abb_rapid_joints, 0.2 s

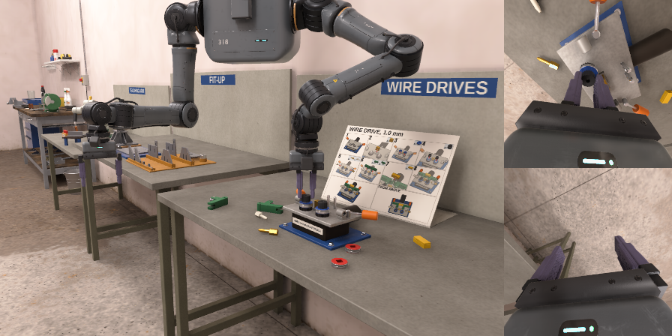R joints -2 0 17 102 10 -98 113, 407 -366 137, 4 1 -100, 65 -76 2, 94. L joints 46 54 -85 110 -67 -34 150, 318 259 119, 0 1 -100, -21 98 1, 25. Torso joints 634. Base. Camera 1463 452 442, -93 -29 -21, -29 96 -1
T_ROB_R: MoveAbsJ [-2.0,-0.4,16.6,101.6,10.0,-97.8,112.7], vmax, fine, tool0;
T_ROB_R: g_MoveTo 94.0;
T_ROB_L: MoveAbsJ [46.0,54.3,-85.2,110.2,-67.0,-33.7,150.2], vmax, fine, tool0;
T_ROB_L: g_MoveTo 24.9;
Set_torso [633.6];
Set_base [0.0,0.0,0.0];

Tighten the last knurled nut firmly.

T_ROB_L: MoveAbsJ [47.9,54.3,-87.8,110.6,-66.0,-33.4,123.0], vmax, fine, tool0;
T_ROB_L: g_MoveTo 13.8;
Set_base [0.1,-0.3,0.0];
